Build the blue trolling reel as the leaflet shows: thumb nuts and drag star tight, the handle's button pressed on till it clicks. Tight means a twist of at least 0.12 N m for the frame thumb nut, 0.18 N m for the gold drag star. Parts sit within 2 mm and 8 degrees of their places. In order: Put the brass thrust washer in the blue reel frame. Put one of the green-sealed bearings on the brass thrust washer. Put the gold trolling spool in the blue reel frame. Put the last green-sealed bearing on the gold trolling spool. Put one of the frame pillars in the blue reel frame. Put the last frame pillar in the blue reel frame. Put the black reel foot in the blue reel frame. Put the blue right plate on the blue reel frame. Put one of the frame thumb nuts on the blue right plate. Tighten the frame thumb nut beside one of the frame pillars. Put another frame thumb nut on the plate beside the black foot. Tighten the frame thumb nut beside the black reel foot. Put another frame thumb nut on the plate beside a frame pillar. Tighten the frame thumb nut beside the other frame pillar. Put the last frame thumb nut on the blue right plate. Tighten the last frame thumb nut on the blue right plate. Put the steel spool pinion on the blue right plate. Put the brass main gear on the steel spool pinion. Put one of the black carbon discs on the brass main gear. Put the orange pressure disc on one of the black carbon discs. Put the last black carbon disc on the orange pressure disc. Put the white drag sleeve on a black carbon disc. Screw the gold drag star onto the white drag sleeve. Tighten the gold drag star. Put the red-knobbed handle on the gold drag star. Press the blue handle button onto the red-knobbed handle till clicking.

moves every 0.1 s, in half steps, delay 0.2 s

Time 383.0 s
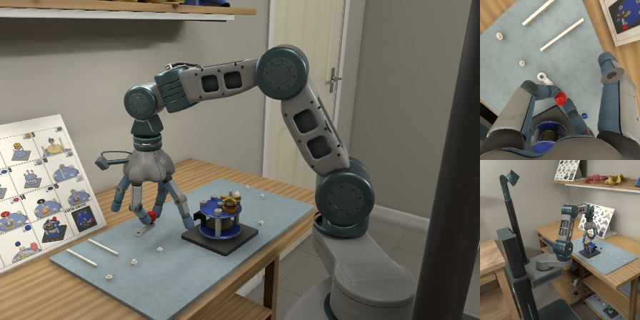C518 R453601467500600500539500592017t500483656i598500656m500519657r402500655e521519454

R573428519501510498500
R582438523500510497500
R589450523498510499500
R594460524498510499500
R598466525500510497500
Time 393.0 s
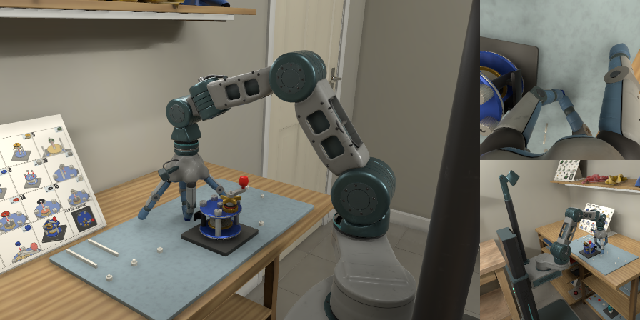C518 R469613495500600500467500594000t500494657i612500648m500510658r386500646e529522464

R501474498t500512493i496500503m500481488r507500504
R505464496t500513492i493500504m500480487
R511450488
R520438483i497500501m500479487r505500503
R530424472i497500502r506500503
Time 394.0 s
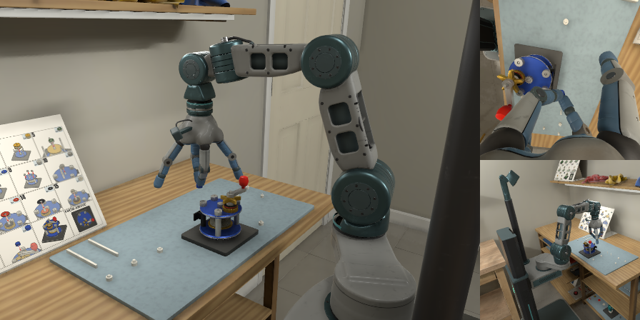C518 R480583485499600501467499594000t500495657i598500656m500510658r402500655e546513455

R565460446498502499500
R566490444
R549518457
R529534474
R512536487
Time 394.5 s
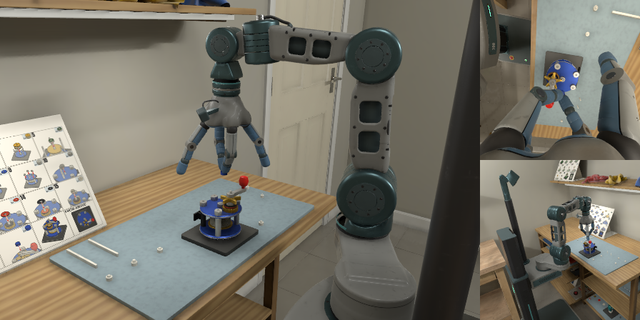C518 R494574473499600501468499595000t500495657i598500656m500510658r402500655e561510449

R505526496
hold
R500504500
hold
hold
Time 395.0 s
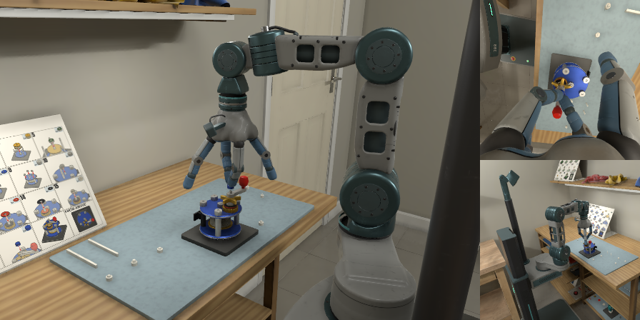C518 R497581471500600500468500595000t500495657i598500656m500510658r402500655e565510448

hold
R500502500
R498506499
R498508499
R500510500
R501508498
R501506498
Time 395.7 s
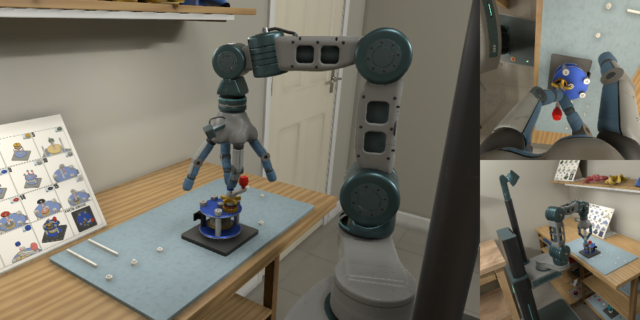C518 R497582470500600500468500595000t500495657i598500656m500510658r402500655e565510448

R500504500500498500500
hold
hold
hold
hold
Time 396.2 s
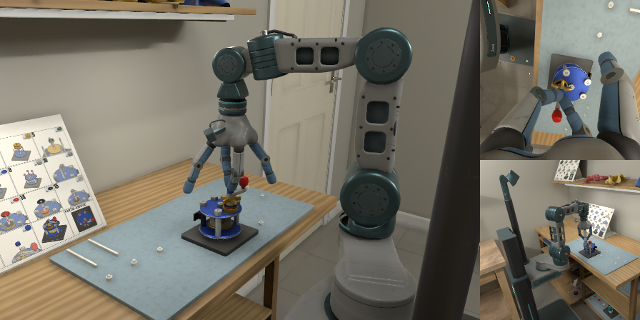C518 R497583470500600500467500594000t500495657i598500656m500510658r402500655e565510448

R500502500
R500504500
R500506500
R500508500
R500510500
R500510500
R498510499
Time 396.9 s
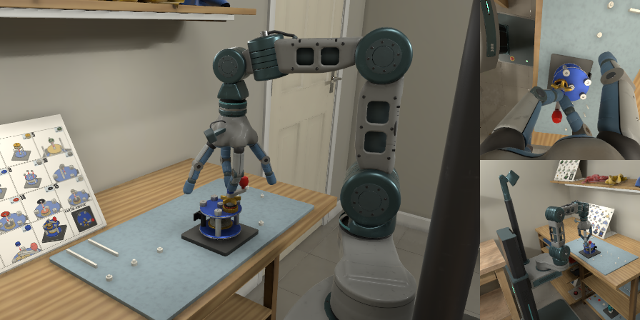C518 R497584471500600500467500594000t500495657i598500656m500510658r402500655e565510448

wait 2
R498506499
R498502499
R498498499
R498496499
hold
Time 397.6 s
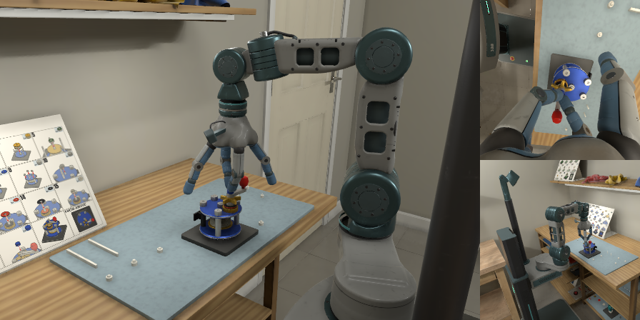C518 R497584471500600500467500594000t500495657i598500656m500510658r402500655e565510448

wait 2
R500498500
R500500500
Rt500507495i506500497m500485491r494500497
Rt500496498i515500491m500498496r485500491
Rt500489500i520500487m500506499r476500484
R498500499t500488501i518500487m500508500
Rt500491502i513500490m500509502r486500489
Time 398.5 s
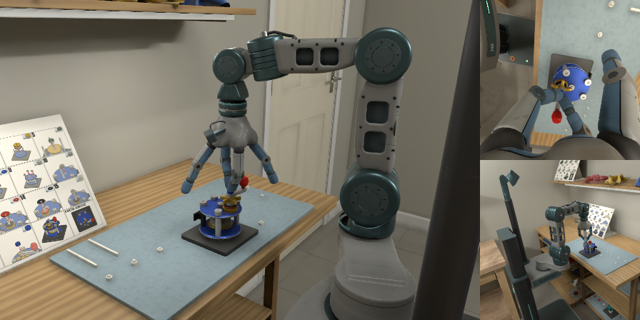C518 R497584471500600500467500594000t500491655i610500649m500510656r390500649e565510448

Ri508500494m500504501r494500495
hold
Ri502500498
Ri501500499
hold
hold
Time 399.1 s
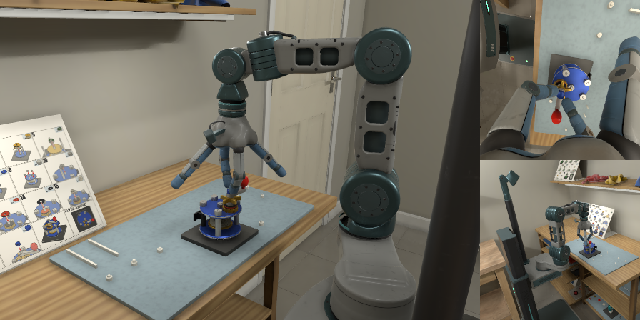C518 R497584471500600500467500594016t500483657i624500638m500518657r376500638e565510448

R501478498
R505456496t500494500m500506500
R516436485t500482500m500518500
R528426471t500479500m500521500
R540424460
R543432455
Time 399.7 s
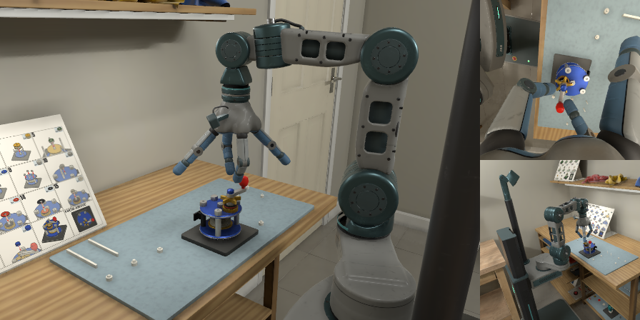C518 R499574468500600500467500594036t500472657i624500638m500527658r376500638e567510447

R540446460
R532460469
R521486478
R512506487
hold
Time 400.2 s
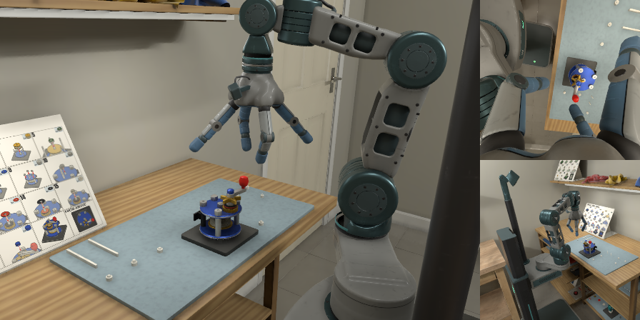C518 R509559459499600501467499594060t500461657i624500638m500539657r376500638e577511444

hold
hold
hold
hold
hold
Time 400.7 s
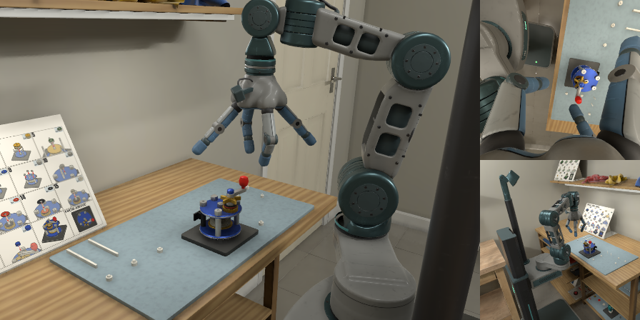C518 R510561458500600500467500594060t500461657i624500638m500539657r376500638e579511445

hold
hold
hold
hold
hold
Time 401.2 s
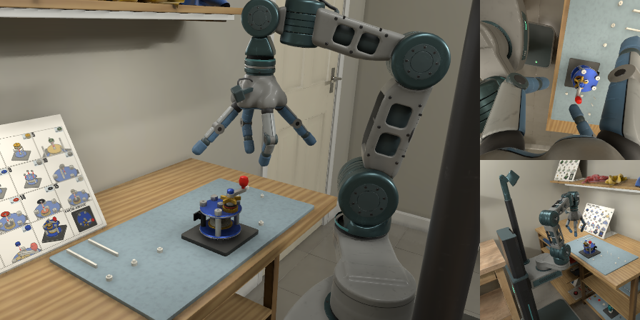C518 R510561458500600500467500594060t500461657i624500638m500539657r376500638e579511445

hold
hold
hold
hold
hold
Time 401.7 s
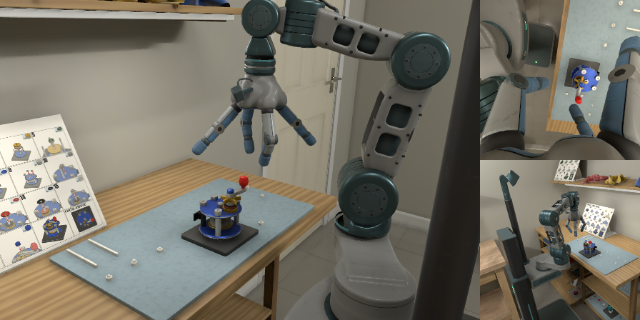C518 R510561458500600500467500594060t500461657i624500638m500539657r376500638e579511445

done
